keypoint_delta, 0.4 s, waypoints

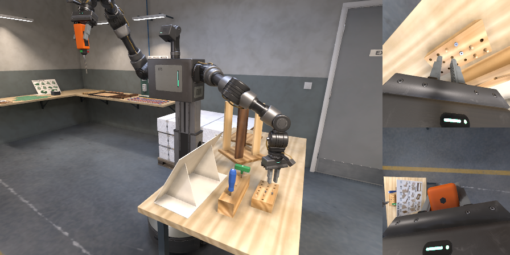R -515 -100 1060, -11 90 -42, -97 0 26, 42. L 390 537 878, 1 100 1, -97 2 -22, 21. Base. Camera 636, 0 30 95, 100 -1 0

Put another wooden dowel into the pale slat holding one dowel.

R500499502490500501509500496 L508512489497499498497500497 B500500500
